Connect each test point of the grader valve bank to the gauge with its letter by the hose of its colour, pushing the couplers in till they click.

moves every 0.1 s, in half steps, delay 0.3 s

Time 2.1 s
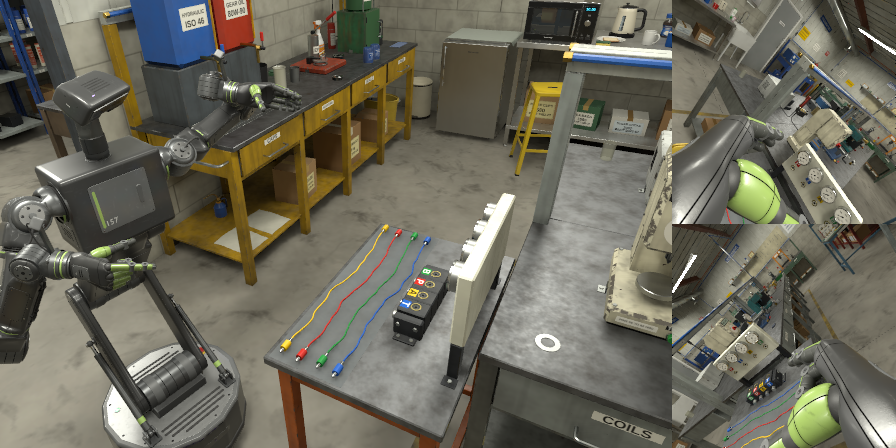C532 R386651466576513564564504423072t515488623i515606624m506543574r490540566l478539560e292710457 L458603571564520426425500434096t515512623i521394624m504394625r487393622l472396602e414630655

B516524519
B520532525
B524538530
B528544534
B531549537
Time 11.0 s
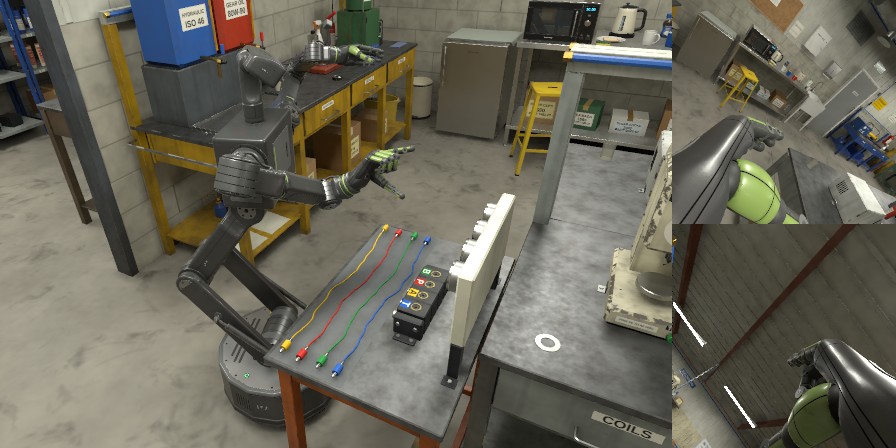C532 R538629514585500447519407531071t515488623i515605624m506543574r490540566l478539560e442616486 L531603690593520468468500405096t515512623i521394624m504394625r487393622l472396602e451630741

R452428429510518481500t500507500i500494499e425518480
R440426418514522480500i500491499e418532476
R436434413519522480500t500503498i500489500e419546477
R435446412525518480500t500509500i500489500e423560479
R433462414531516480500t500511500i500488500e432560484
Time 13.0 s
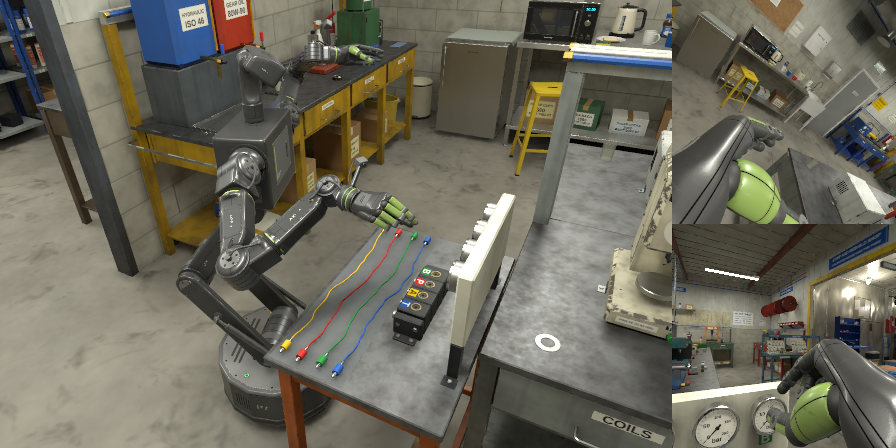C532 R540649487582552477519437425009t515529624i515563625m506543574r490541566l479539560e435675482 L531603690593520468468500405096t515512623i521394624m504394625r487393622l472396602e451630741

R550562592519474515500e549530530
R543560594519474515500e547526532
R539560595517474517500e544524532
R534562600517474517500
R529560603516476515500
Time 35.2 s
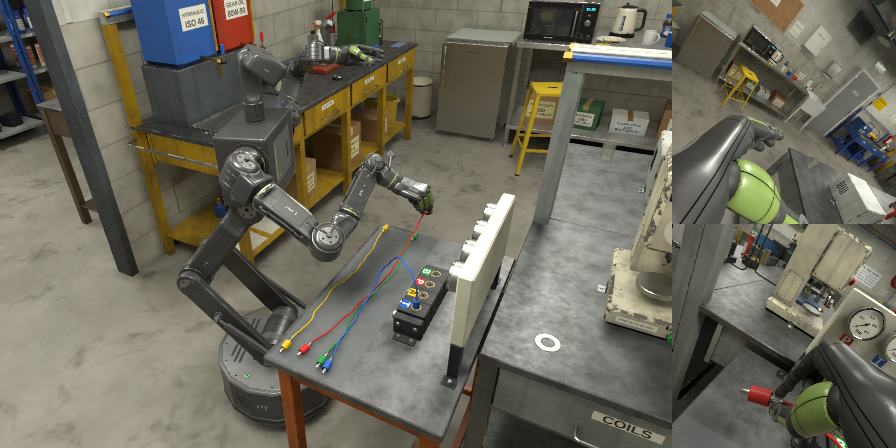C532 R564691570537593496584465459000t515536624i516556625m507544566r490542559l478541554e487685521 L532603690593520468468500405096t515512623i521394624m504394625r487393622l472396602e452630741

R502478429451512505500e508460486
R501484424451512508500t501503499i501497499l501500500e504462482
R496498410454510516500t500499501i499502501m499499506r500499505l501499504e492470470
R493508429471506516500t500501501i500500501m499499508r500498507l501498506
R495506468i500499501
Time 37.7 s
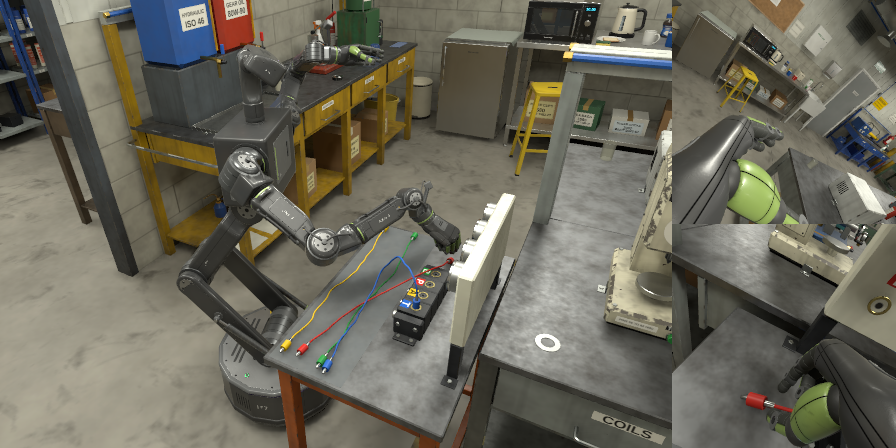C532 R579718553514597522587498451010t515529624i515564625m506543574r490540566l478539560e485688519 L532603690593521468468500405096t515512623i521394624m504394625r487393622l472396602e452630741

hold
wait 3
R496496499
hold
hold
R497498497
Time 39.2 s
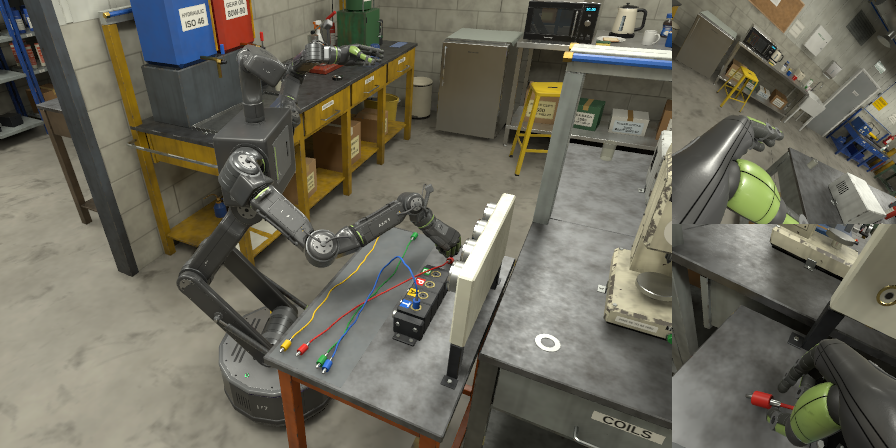C532 R580720554514596524587500450010t515529624i515564625m506543574r490540566l478539560e484689520 L532603690593520468468500405096t515512623i521394624m504394625r487393622l472396602e452630741

R501512493
hold
hold
hold
R497498500t500505500i500496500
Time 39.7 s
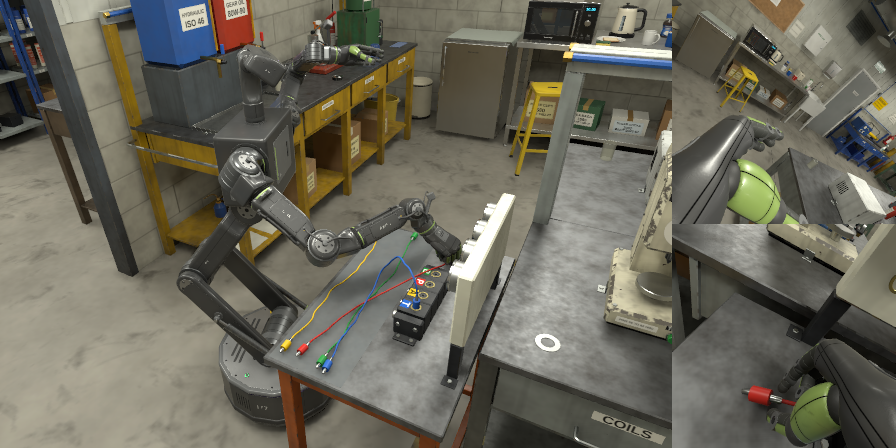C532 R581726552513597518585498448010t515529624i515564625m506543574r490540566l478539560e484691521 L532603690593520468468500405096t515512623i521394624m504394625r487393622l472396602e452630741

R499498501
Rt500505500i500496500
R499498499t500504500i501496500
Rt500504500i501496500
Rt500504500i500496500
Rt500504500
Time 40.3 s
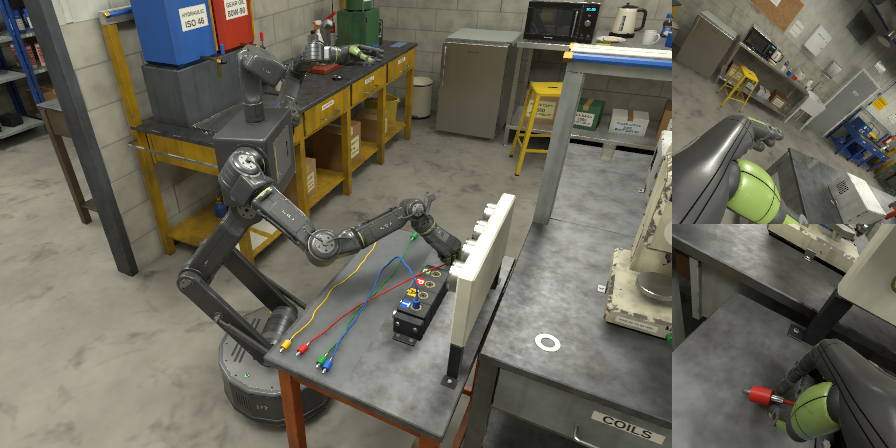C532 R581726552513597518585498448003t515534624i516561625m506543574r490540566l478539560e484691522 L532603690593520468468500405096t515512623i521394624m504394625r487393622l472396602e452630741

R499496499t500503499i500497499
R499486499t501507497i502492497m500500498r500501498l501500498e504490493
R499474499t501510496i502489496m500500497r500500497
R497460497m500500497l501500497
R497454500t501511496m500500497r500500497
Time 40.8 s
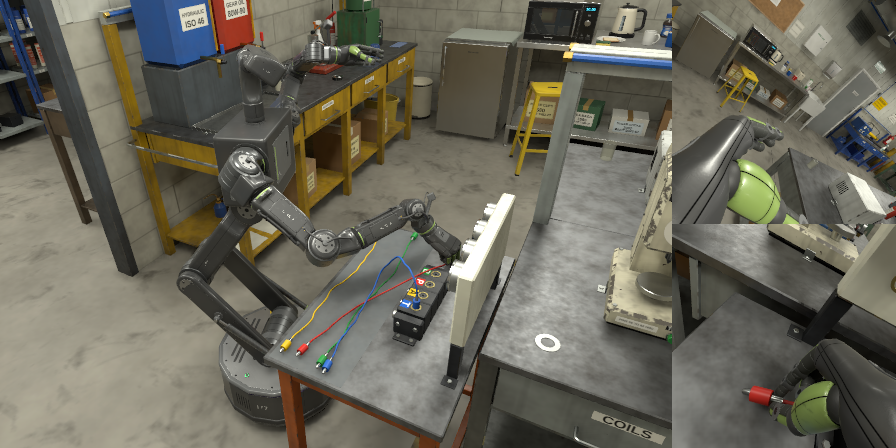C532 R581726552513597518585498448000t515537625i516558626m506543574r490540566l478539560e484691522 L532603690593520468468500405096t515512623i521394624m504394625r487393622l472396602e452630741

R499466499t501510497m500500497r500500497l501500497
R499486499m500500497r500500497
hold
Rm500500497r500501497l500500498
R496494499499500499500
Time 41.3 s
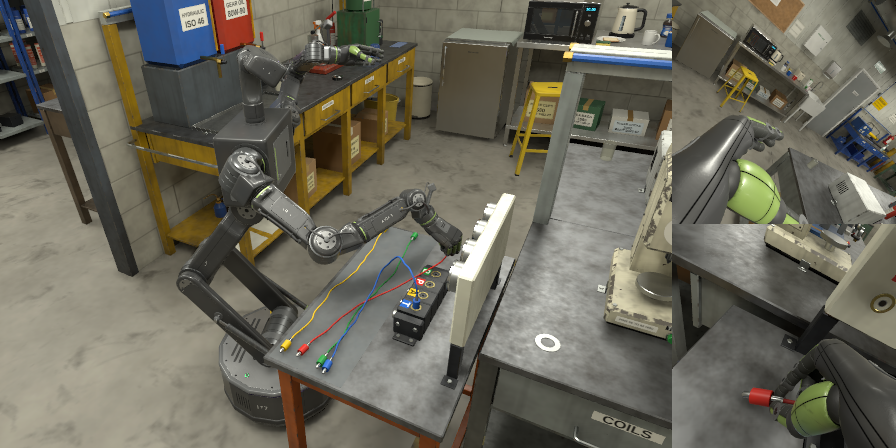C532 R581718552513597518585498448000t515538624i516556625m506543570r490540562l479539556e486687520 L532603690593520468468500405096t515512623i521394624m504394625r487393622l472396602e451630741

R490474502490498496500m500500497r500501498l500501498
R483448503479498490500
R476420505466498484500m500501497r500501498l500501499
R469406503457498481500
R465412494453500485500e512462487
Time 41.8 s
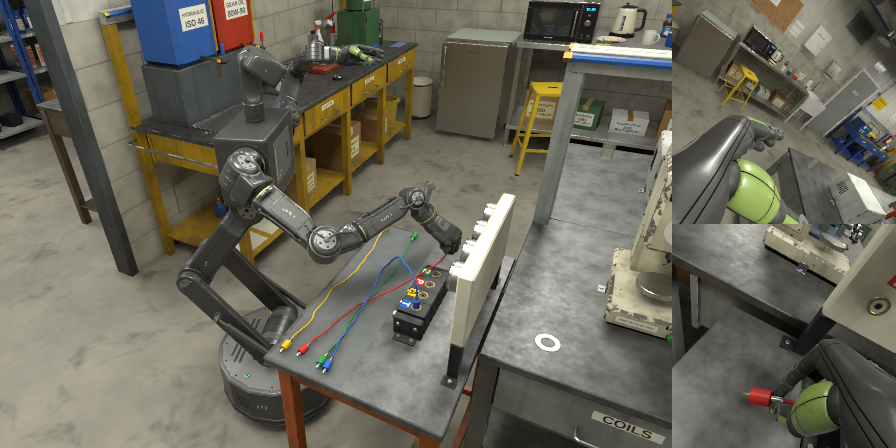C532 R580716552514598515586496449000t515538624i516556625m506544566r490541558l479540553e486687520 L532603690593521468468500405096t515512623i521394624m504394625r487393622l472396602e451630741

R466428481452502492500r500502499l500501499
R467444468449504498500
R468454461449504501500
R468462455449504504500
R469470448451506508500
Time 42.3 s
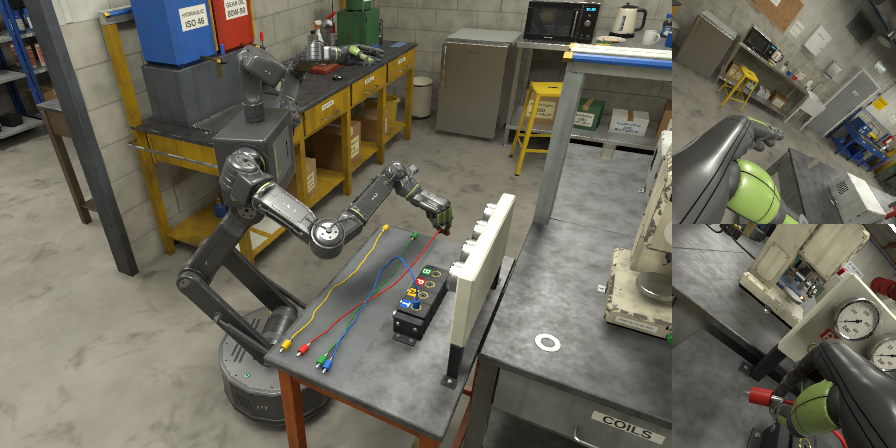C532 R573694550527594478583465457000t515538624i516556625m506545563r490542556l478541551e488679516 L532603690593520468468500405096t515512623i521394624m504394625r487393622l472396602e451630741

R475492431455506518500e491472475
R481514415461506529500e485476469
R486528408465506536500e482482469
R484534413471504539500
R485540432489502540500
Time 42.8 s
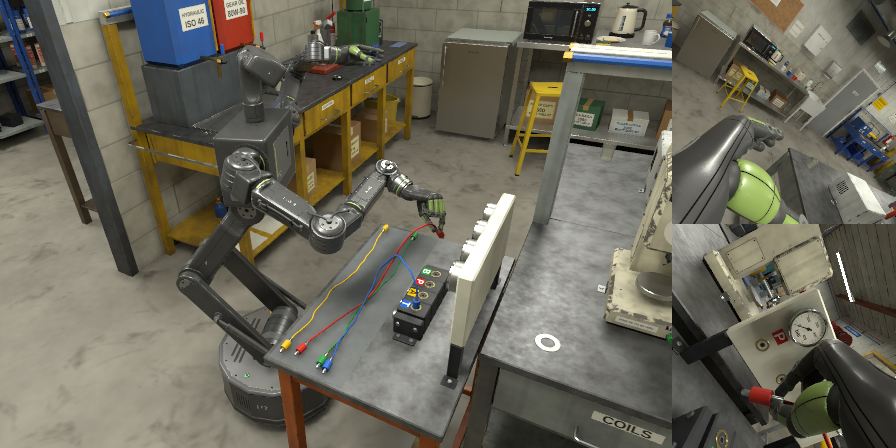C532 R565686535520575437585454472000t515538624i516556625m506545563r490543556l478542551e488671512 L532603690593520468468500405096t515512623i521394624m504394625r487393622l472396602e451630741

R485546452508500538500
R488540469515500531500
R490530482513500521500
R494514492507500510500
hold
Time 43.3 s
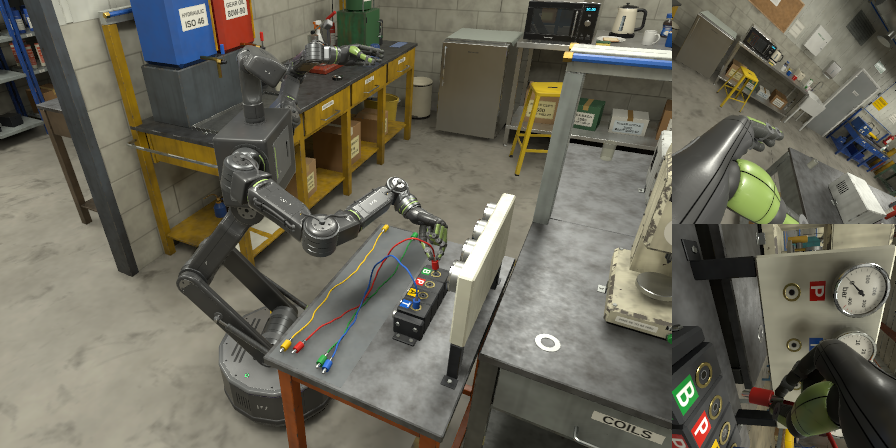C532 R561696515493565425596483477000t515538624i516556625m506545563r490543556l478542551e484669505 L532603690593521468468500405096t515512623i521394624m504394625r487393622l472396602e451630741

R497498500500500500500
R497498500
hold
hold
hold
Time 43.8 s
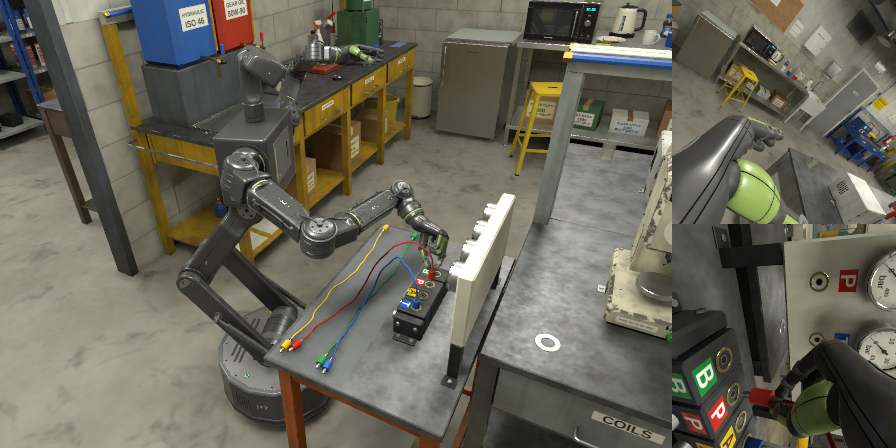C532 R560700512486569428597494476000t515538624i516556625m506545563r490543556l478542551e483670504 L532603690593520468468500405096t515512623i521394624m504394625r487393622l472396602e451630741

hold
hold
hold
R496504499503500503500
R496512499507500504500
R497512497
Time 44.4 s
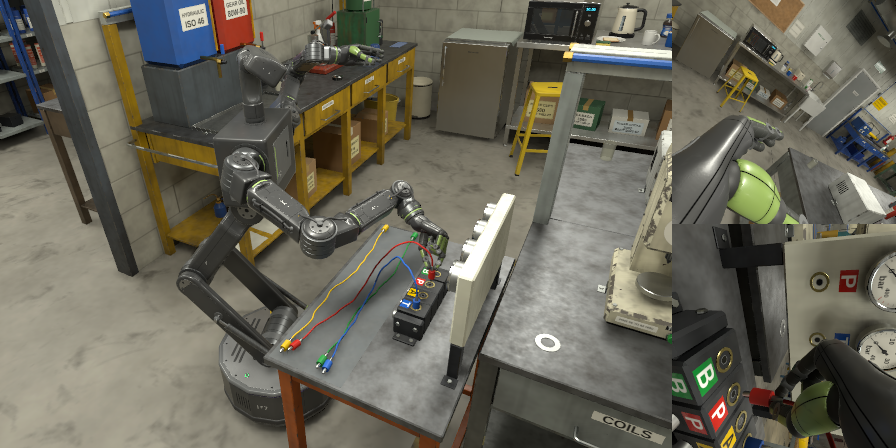C532 R560700512486568428597494476000t515538624i516556625m506545563r490543556l478542551e483670504 L532603690593521468468500405096t515512623i521394624m504394625r487393622l472396602e451630741

R497508497501500501500
R497506497
R497508500
hold
hold
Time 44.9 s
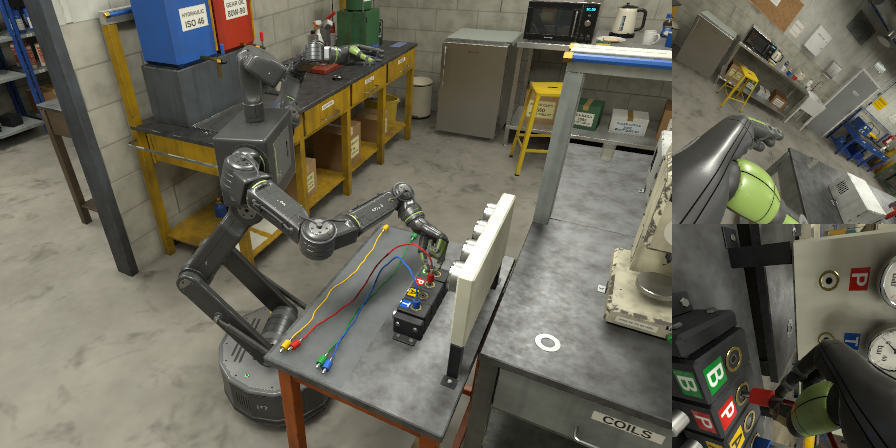C532 R559703512485570430597497476000t515538624i516556625m506545563r490543556l478542551e483671504 L532603690593521468468500405096t515512623i521394624m504394625r487393622l472396602e451630741

hold
hold
hold
R499500499
hold
hold
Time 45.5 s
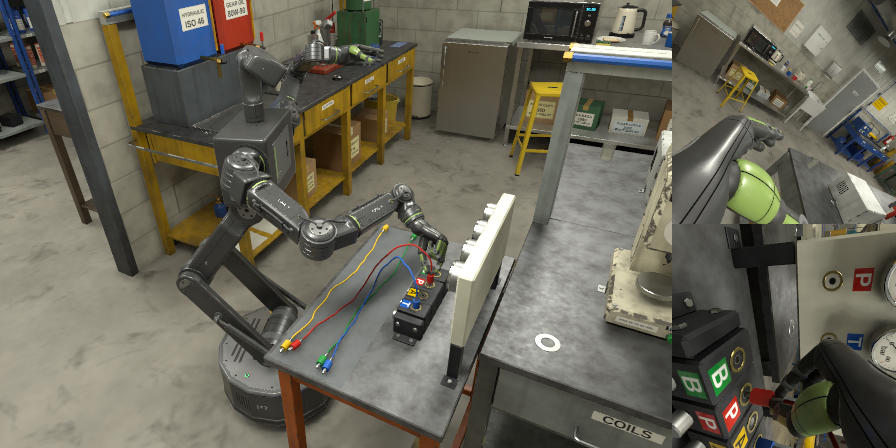C532 R559704512485570430597497476000t515538624i516556625m506545563r490543556l478542551e482671505 L532603690593520468468500405096t515512623i521394624m504394625r487393622l472396602e451630741

R497506497504500499500t503512496i502488496
R496512496506500497500t503513496i502487495
R494518497503500497500
R494524497500500497500
R494524497500500494500
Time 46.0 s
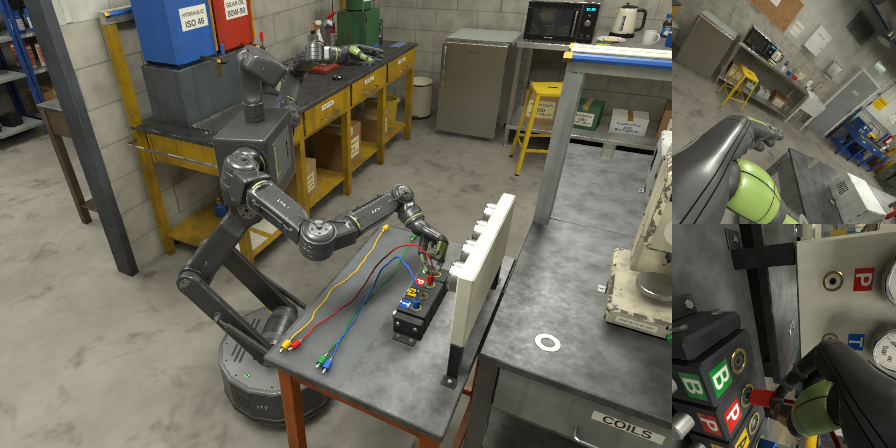C532 R559705512485571432597496476000t515538624i516556625m506545563r490543556l478542551e482671505 L532603690593520468468500405096t515512623i521394624m504394625r487393622l472396602e451630741

R491528497500500494500
R490532496500500494500
R490534496500500494500t504512496
R491528495
hold
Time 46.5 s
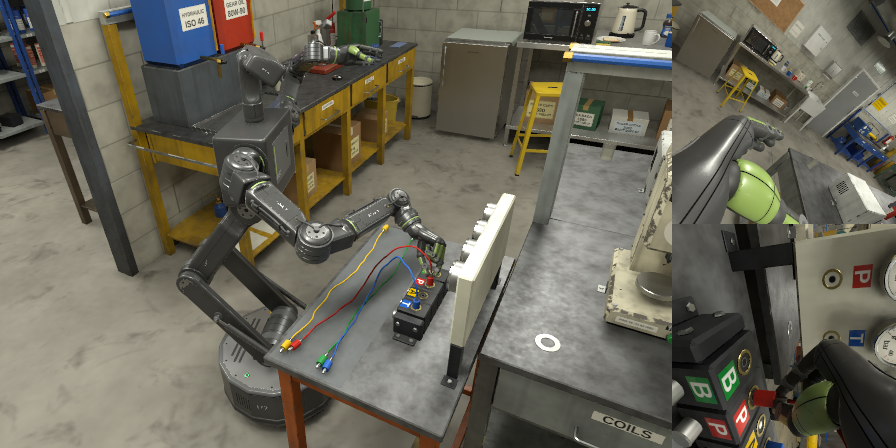C532 R559707513490572431596490476000t513539624i516557625m506545563r490543556l478542551e481674504 L531603690593520468468500405096t515512623i521394624m504394625r487393622l472396602e451630741

hold
hold
R498516493503500514500e506492503
R503506494505500521500
R504498493506500520500 L503498494
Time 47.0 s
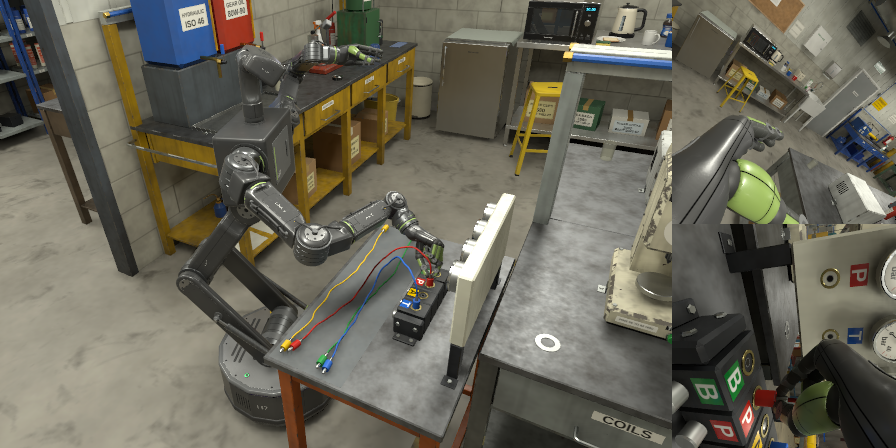C532 R558708513493571430596486476000t512540623i516558625m506545563r490543556l478542551e479675503 L531603690593520468468500405096t515512623i521394624m504394625r487393622l472396602e451630741

R503492494505500515500
R500490497
hold
hold
hold
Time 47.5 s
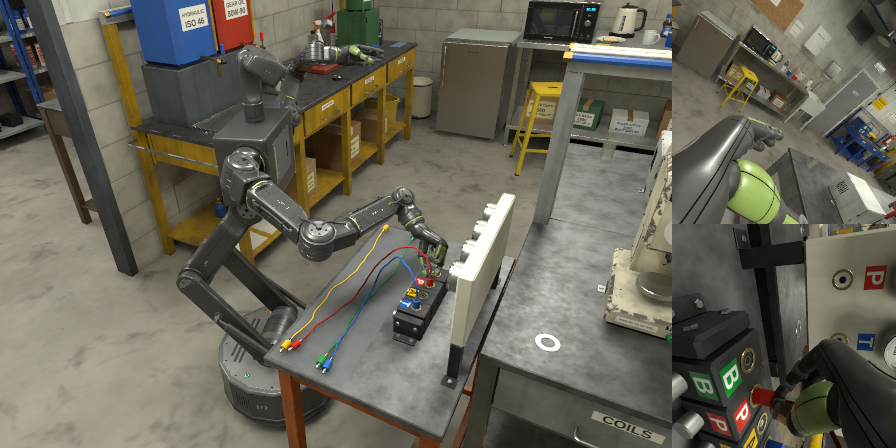C532 R559707512483572433597500476000t515538624i516556625m506545563r490543556l478542551e482672504 L532603690593521468468500405096t515512623i521394624m504394625r487393622l472396602e451629741

R502486510t500507498i501493498
R505480527504500499500t499500500i500499500
R504476557514502494500t500497500i500503500
R501480579527506490500t500489501i499511501m500500502r500498502l500499502
R496488582539508485500m500500504r500499504l500499503
R490496577544508484500m500497506r500497504l501497504e500516508
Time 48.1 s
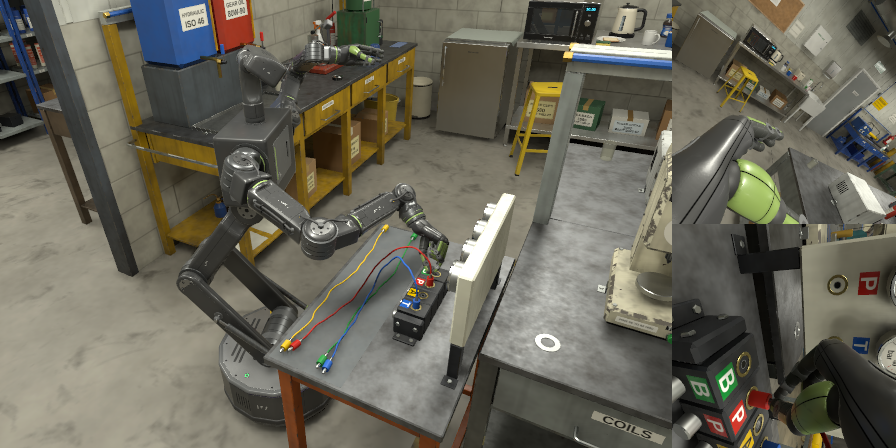C532 R560705515484573434597500476000t516540624i517553624m506545563r490543556l478542551e484671506 L532603690593520468468500405096t515512623i521394624m504394625r487393622l472396602e451630741

R487500571545508482500i499502500m500499507r500499506l501499505
R487502571545508482500m500501504
R487504571548508482500m500501504r500500504l500500503
R489502570546506481500
R487504568545508482500m500500502r500500502l500500502
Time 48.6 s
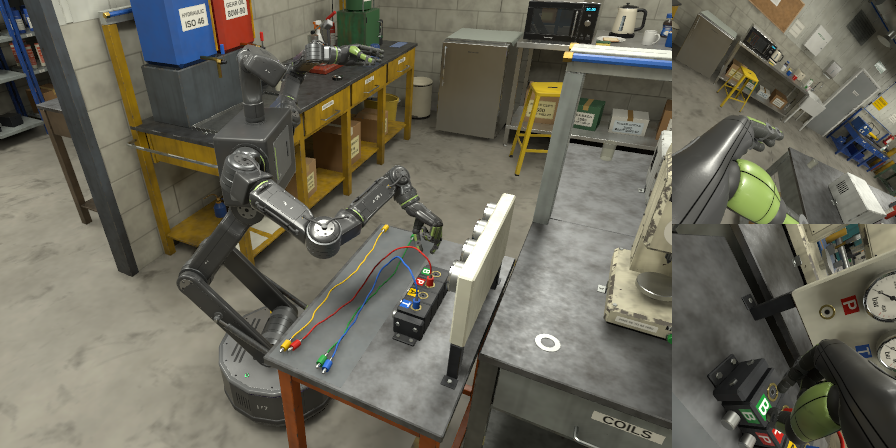C532 R559703537492593463595496469008t516530625i516564625m506542569r490540561l479539556e486675510 L532603690593521468468500405096t515512623i521394624m504394625r487393622l472396602e451630741

R487510571545508482500m500500502
R487524571545508482500m500500501e475548509
R487538568545508482500
R487548568545506482500
R487554571546506481500
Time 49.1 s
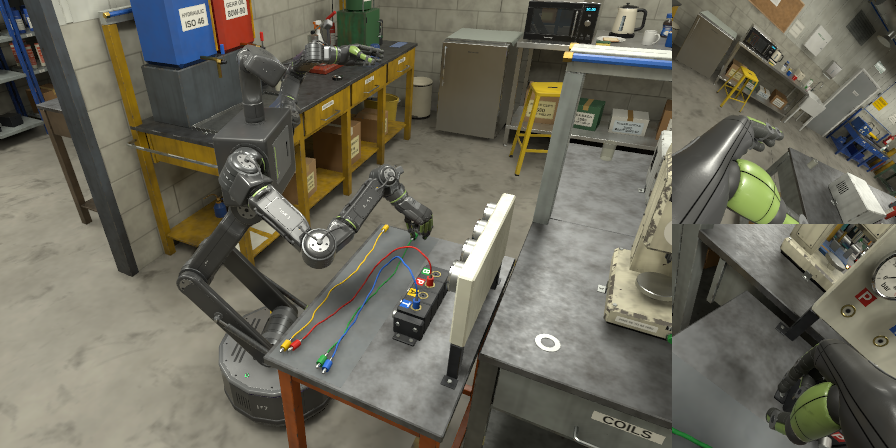C532 R557705559507600505592496460009t516529625i515565625m506543574r490540566l478539559e482686513 L532603690593520468468500405096t515512623i521394624m504394625r487393622l472396602e451630741

R488552567544508484500
R488546561539508485500
R490536548532506487500
R492528534524504490500
R496514518
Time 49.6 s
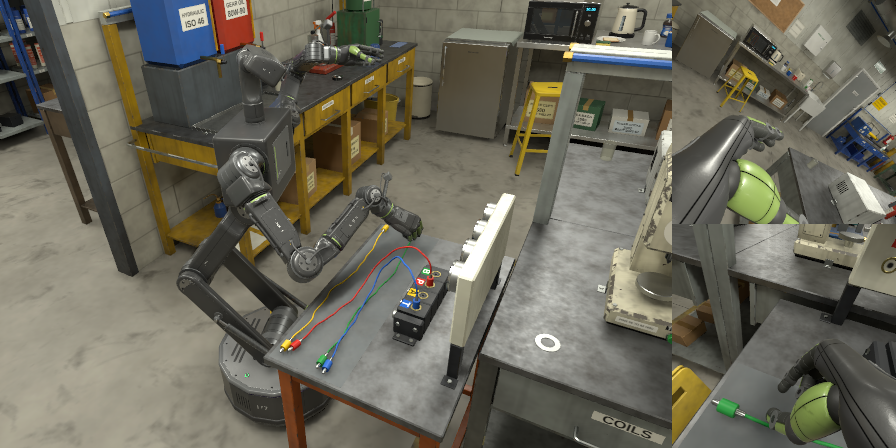C532 R555718579524587544588499453009t516529625i515565625m506543574r490540566l478539560e470703517 L532603690593520468468500405096t515512623i521394624m504394625r487393622l472396602e451630741

R499504504504500499500
hold
hold
R497498497
hold
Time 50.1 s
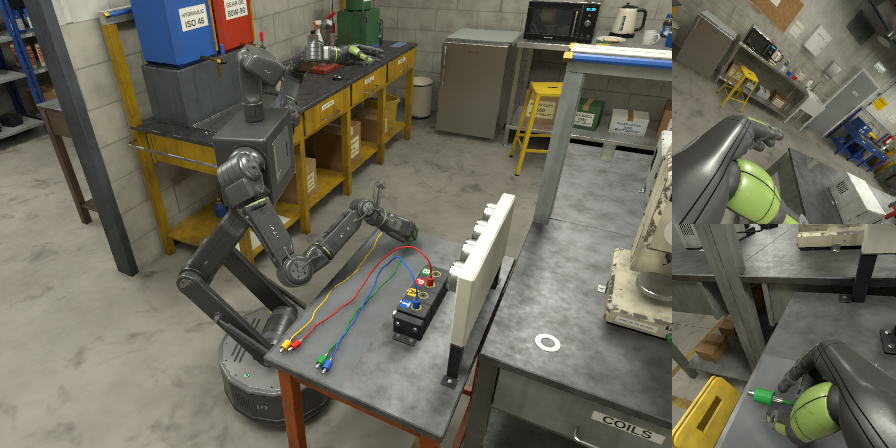C532 R554723588532575558587502450009t516529625i515565625m506543574r490540566l478539560e463710522 L532603690593520468468500405096t515512623i521394624m504394625r487393622l472396602e451630741

R501504499
R507514498499500499500e504498499
R510522498
R514524497
R513522498
R507516498
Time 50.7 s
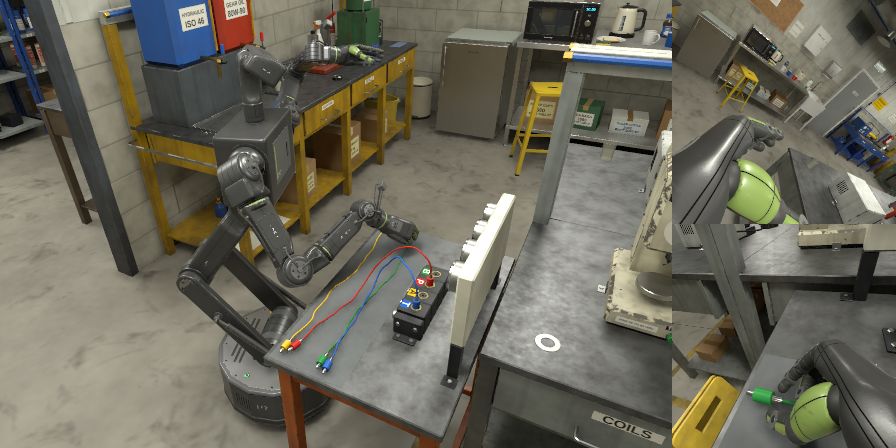C532 R555726588532575558587501450009t516529625i515565625m506543574r490540566l478539560e463710522 L532603690593520468468500405096t515512623i521394624m504394625r487393622l472396602e451630741

R501508499
R500502500
hold
R499498499
hold
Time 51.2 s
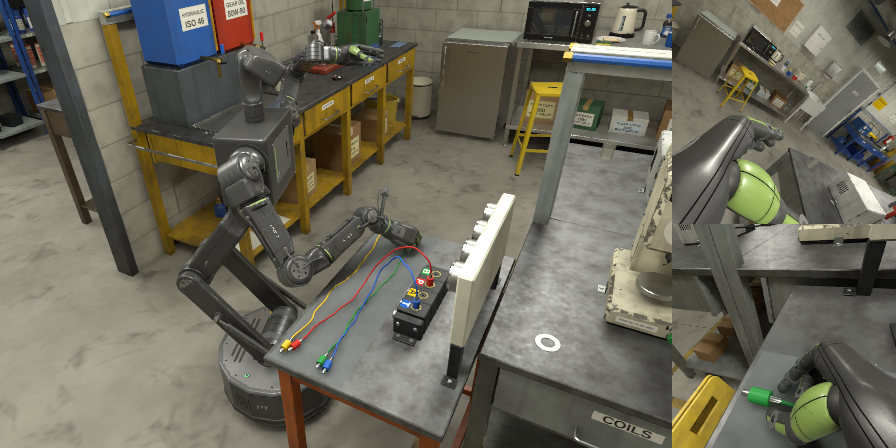C532 R557730588532575557587501450009t516529625i515565625m506543574r490540566l478539560e463711523 L532603690593520468468500405096t515512623i521394624m504394625r487393622l472396602e451630741

hold
Rt499505500i500496500
hold
Rt500505500i501495500
Rt500505500i501495500
Rt500505500i501495500
Rt500505500i500495500
Rt500503499i500498499
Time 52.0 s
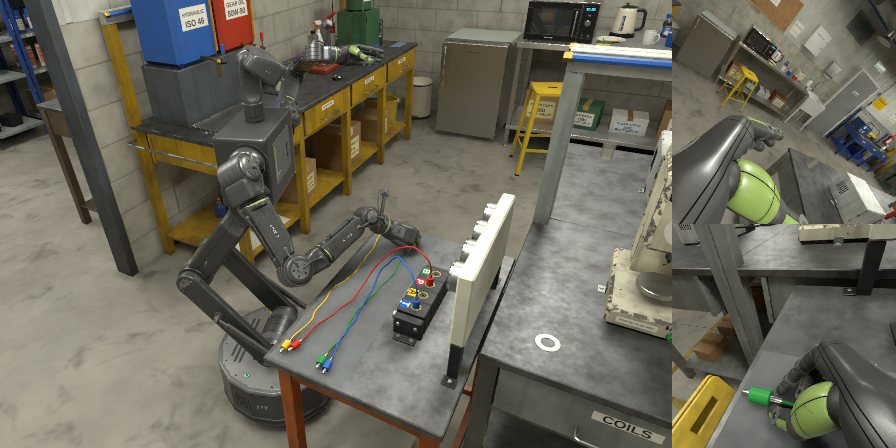C532 R557730588532575557587501450003t515534625i516561625m506543574r490540566l478539560e463711523 L532603690593520468468500405096t515512623i521394624m504394625r487393622l472396602e451630741

Rt500507497i501494497m500500499r500500499l501500499
Rt501511496i502490496m500500497r500500497l501500497
Rt501508497i501492497
R499496499t500504499i500496499m500500497r500500497l500500497
R499486499m500500497r500500497
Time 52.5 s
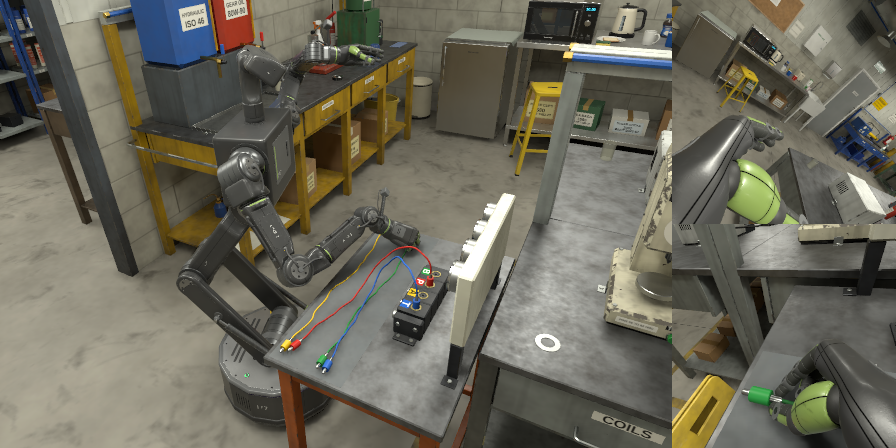C532 R557730588532575557587501450000t515537625i516557625m506543574r490540566l479539560e463711523 L532603690593520468468500405096t515512623i521394624m504394625r487393622l472396602e451630741

R499474499m500500497l500500498
R499460499m500500497r499501498l500501498
R499454499
R500468500
R499488499
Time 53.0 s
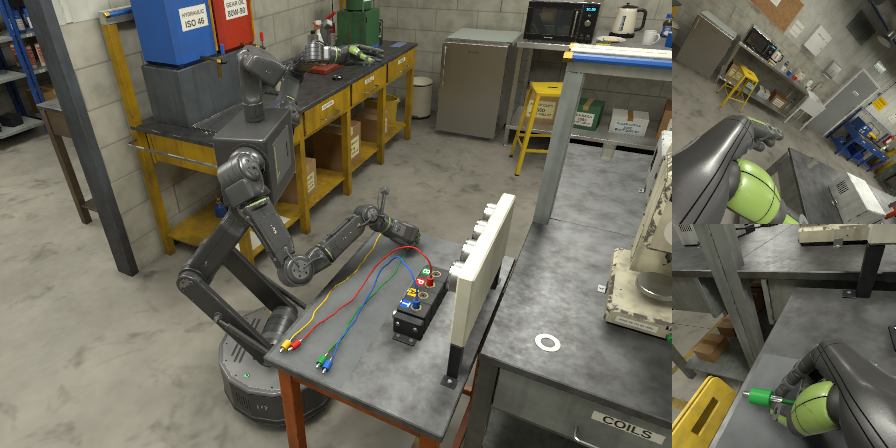C532 R557728588532575558587501450000t515537624i516557625m506544569r491540561l479539555e464711523 L532603690593520468468500405096t515512623i521394624m504394625r487393622l472396602e451630741

R499496499
hold
hold
hold
R500498497
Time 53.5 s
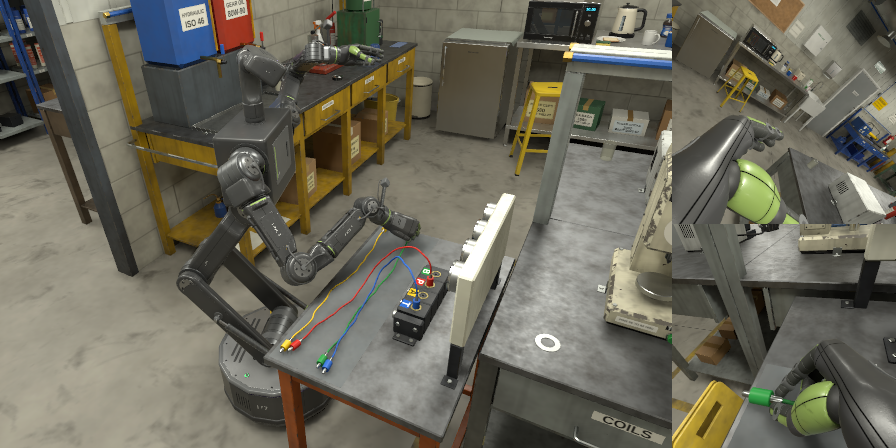C532 R557722588532575557587501450000t515537624i516557625m507544567r490541560l478540554e466709522 L532603690593520468468500405096t515512623i521394624m504394625r487393622l472396602e451630741

R501498499
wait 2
Rt502505498
hold
R504486493493500499500
R514466486482500499500
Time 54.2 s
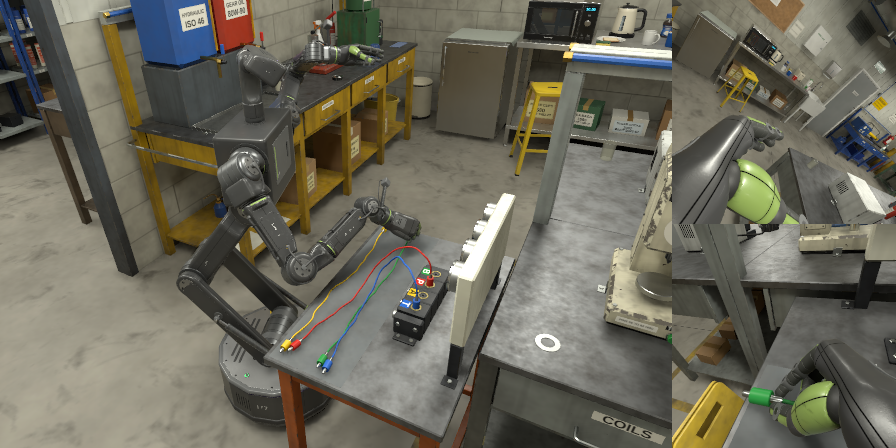C532 R558722588532575557587501450000t515537624i516557625m507544567r490541560l478540554e466709523 L532603690593520468468500405096t515512623i521394624m504394625r487393622l472396602e451630741

R525440477469498495500e551456493
R535420467457496492500
R542408460449494492500t500505499i501495499
R542406462446494493500
R536414460448496494500
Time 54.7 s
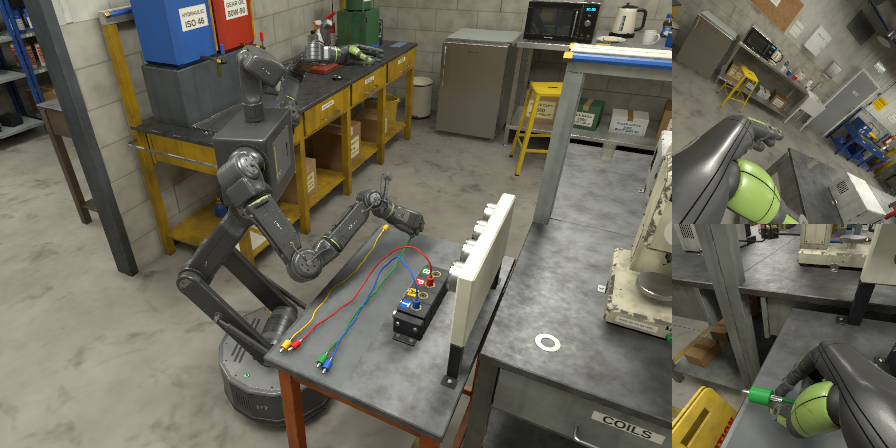C532 R561715585533582548587493451000t516537624i516557625m507544567r490541560l478540554e472704522 L532603690593520468468500405096t515512623i521394624m504394625r487393622l472396602e451630741

R525432457449500495500
R512450453449502498500e531442494
R503464450446504501500e522448491
R498472448448504502500e517456491
R496476449448504502500e513462493
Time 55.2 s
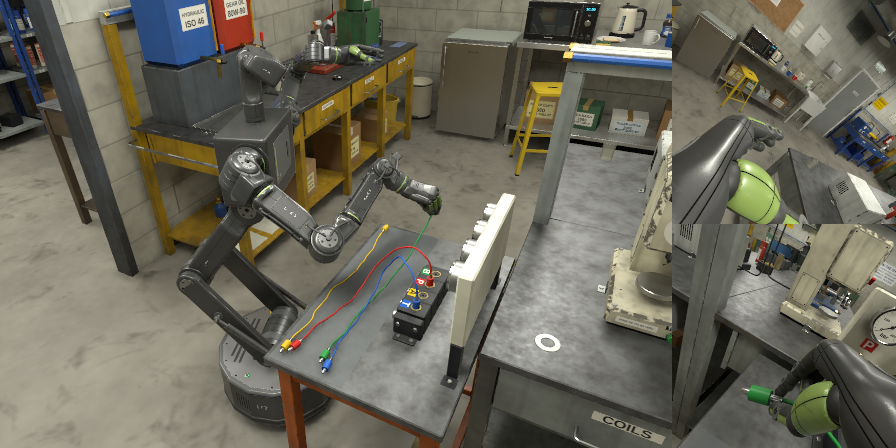C532 R571693573537593506587467464000t515537624i516557626m506544567r490541560l478540554e488686522 L532603690593520468468500405096t515512623i521394624m504394625r487393622l472396602e451630741

R498478448446506504500e511464494
R498478448448506505500e508468494
R495490436451504511500e500472483
R490508418454504519500e490478470
R484524404457504528500e482484464
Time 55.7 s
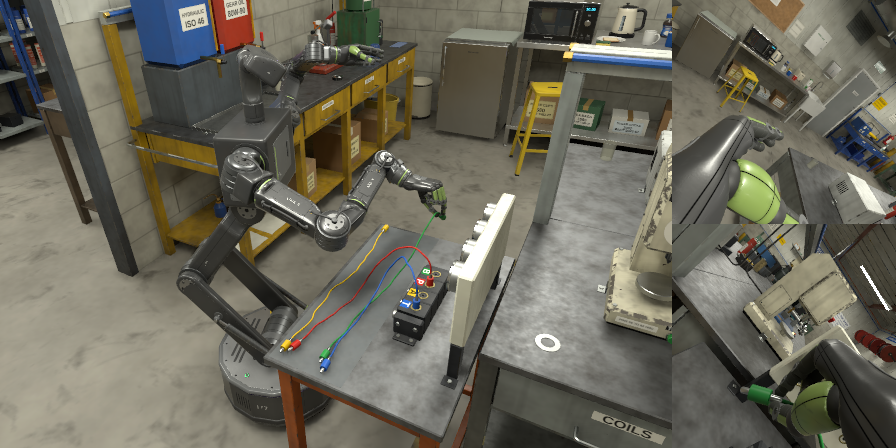C532 R572685558535584459587455480000t515537624i516557626m506544567r490541560l478540554e492674519 L532603690593520468468500405096t515512623i521394624m504394625r487393622l472396602e451629741

R480536397462504533500e477490461
R481542410475504537500e480494469
R485548438498502540500e485498480
R489544465511500535500e491500489
R493534479513500527500t500506498i501493497m500501499r500501499
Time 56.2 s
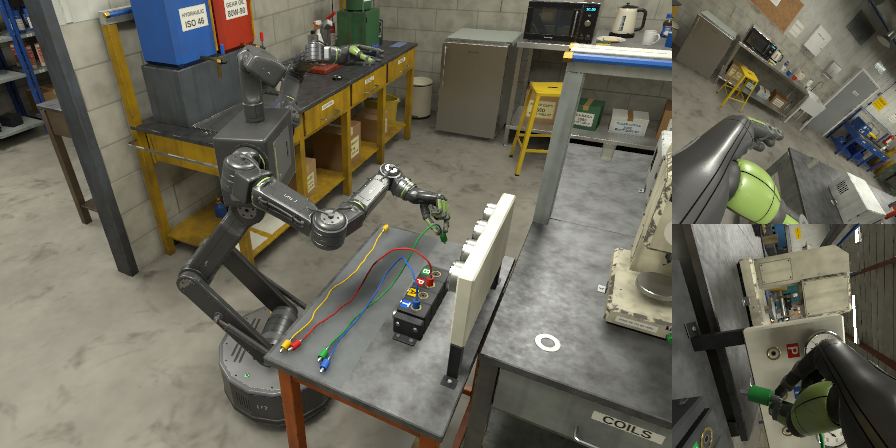C532 R568688534518565426595468495000t515537624i516557626m506544567r490541560l478540554e489669511 L532603690593520468468500405096t515512623i521394624m504394625r487393622l472396602e451629741

R493522487512500517500t500507498m500501498r500501498l500501499
hold
R496500499501500501500m500500498l500500499
R497498500t500505499i500495499m500500499
Ri500496499m500500501l501500500
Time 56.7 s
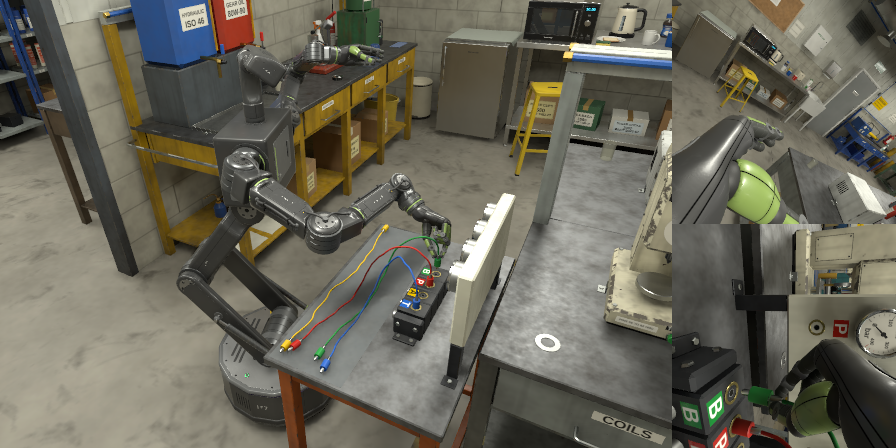C532 R565699524498570428600496494000t515537624i516557625m506544566r490542559l478541554e486669508 L532603690593521468468500405096t515512623i521394624m504394625r487393622l472396602e451630741

Rr500500501
Rl501500501
hold
hold
hold
